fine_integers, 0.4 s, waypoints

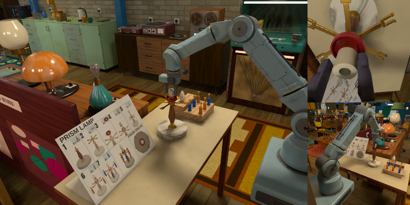R 647 -64 250, -1 0 -100, -100 -6 1, 41. Camera 114 850 760, 52 -71 -47, -82 -56 -6
64707,-6385,24957,22829,-21485,-44,4134

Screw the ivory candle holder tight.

64900,-6505,24957,23382,-20880,-41,4135
